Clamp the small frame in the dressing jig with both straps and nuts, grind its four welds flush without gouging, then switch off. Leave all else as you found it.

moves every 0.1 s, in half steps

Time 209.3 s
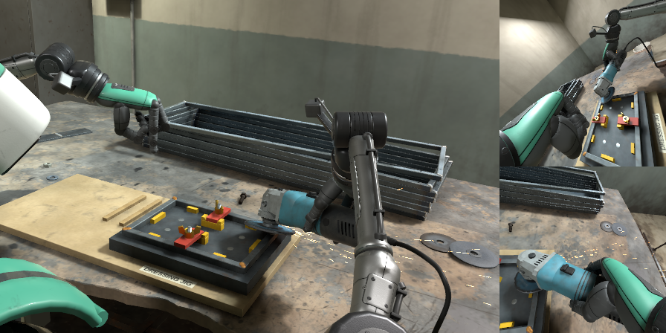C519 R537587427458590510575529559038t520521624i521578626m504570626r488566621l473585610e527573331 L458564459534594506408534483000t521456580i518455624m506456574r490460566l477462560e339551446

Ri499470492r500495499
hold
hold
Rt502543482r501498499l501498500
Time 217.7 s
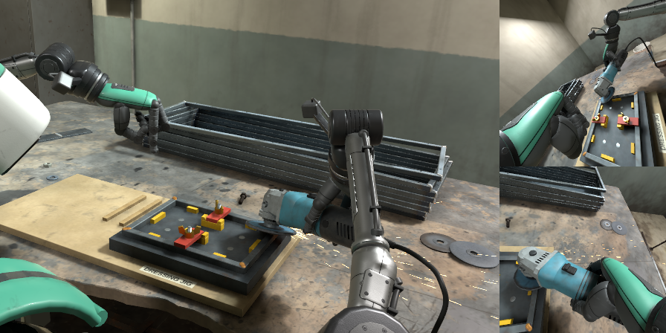C519 R536587426459591506576531558036t519522623i519578625m503569625r488566621l472579609e527572333 L458564459534594506408534483000t521456580i518455624m506456574r490460566l477462560e339551446

R499490496
hold
hold
hold
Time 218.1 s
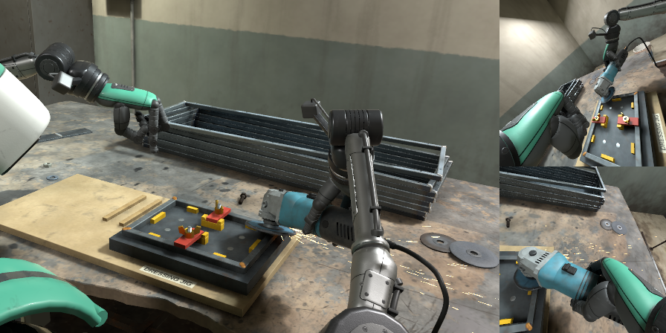C519 R536587426459591506576531558036t519522623i519578625m503569625r488566621l472579609e527572332 L458564459534594506408534483000t521456580i518455624m506456574r490460566l477462560e339551446

hold
R499490498
hold
hold
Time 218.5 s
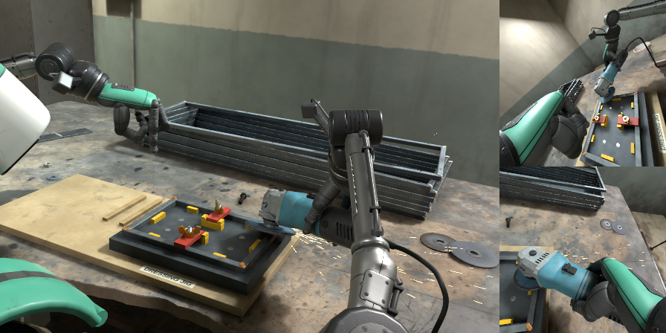C519 R536588426459591506576531558036t519522623i519578625m503569625r488566621l472579609e527572333 L458564459534594506408534483000t521456580i518455624m506456574r490460566l477462560e339551446

hold
hold
hold
hold
